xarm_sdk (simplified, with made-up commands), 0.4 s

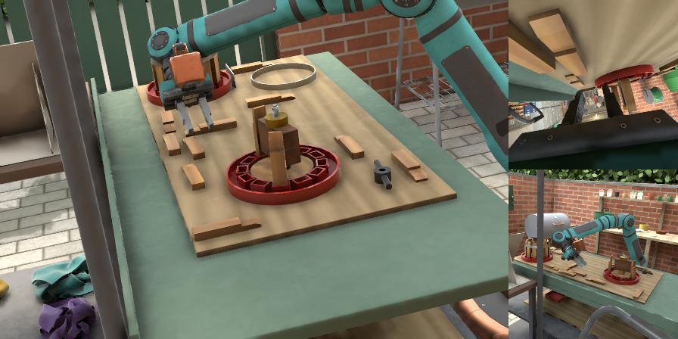R 818 30 77, -32 77 -55, -92 -38 0, 34. Base. Camera 521 1639 711, 11 -90 -42, -99 -6 -12
arm.set_servo_cartesian([817.8, 29.7, 77.0, 179.5, 56.9, -68.1])
arm.set_gripper_position(260)
base.move(0.0, 0.0, 0.0)

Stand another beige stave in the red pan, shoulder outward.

arm.set_servo_cartesian([840.2, 18.7, 57.5, 180.3, 56.1, -68.9])
base.move(0.0, -0.1, 0.0)
